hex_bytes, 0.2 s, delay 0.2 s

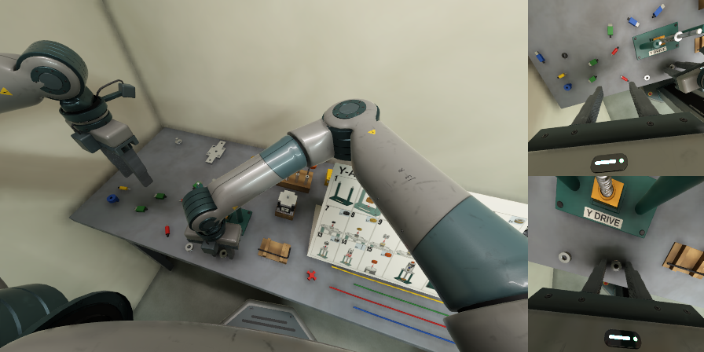R -123 607 202, 0 100 0, 99 0 -15, 42. L -330 392 326, 0 100 0, 89 0 -45, 60. Base. Head 9 50. Camera 1399, 0 77 64, 100 0 0

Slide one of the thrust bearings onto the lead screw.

8098038008147FC800FFF800800800800800800881800800800800800
